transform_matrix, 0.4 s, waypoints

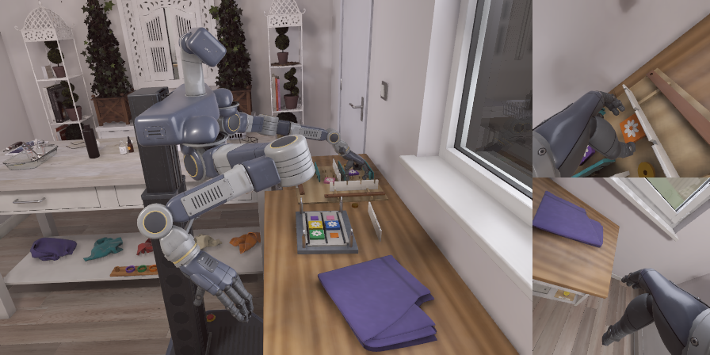R 140 -526 200, 0 0 -100, 96 -27 0, 96, tips 15 -12 123, 21 106 124, 4 106 125, -13 107 122, -28 104 102. L 649 438 55, 0 0 -100, -100 -1 0, 62, tips 15 -8 124, 24 -85 125, 7 -85 125, -10 -40 66, -21 -39 60. Base. Camera 266 -1129 755, -2 92 -40, 100 0 -5
right matrix: 0.267 0.964 0.001 0.140 0.964 -0.267 0.001 -0.526 0.002 0.001 -1.000 0.200; gripper: 0.096; thumb: 0.015 -0.012 0.123; index: 0.021 0.106 0.124; middle: 0.004 0.106 0.125; ring: -0.013 0.107 0.122; little: -0.028 0.104 0.102
left matrix: 0.009 -1.000 0.001 0.649 -1.000 -0.009 0.000 0.438 0.000 -0.001 -1.000 0.055; gripper: 0.062; thumb: 0.015 -0.008 0.124; index: 0.024 -0.085 0.125; middle: 0.007 -0.085 0.125; ring: -0.010 -0.040 0.066; little: -0.021 -0.039 0.060
base: 0.000 0.000 0.000

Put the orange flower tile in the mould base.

right matrix: 0.266 0.964 0.001 0.140 0.964 -0.266 0.002 -0.526 0.003 0.000 -1.000 0.200
left matrix: 0.017 -1.000 -0.001 0.649 -1.000 -0.017 0.000 0.437 0.000 0.001 -1.000 0.023; ring: -0.010 -0.041 0.065
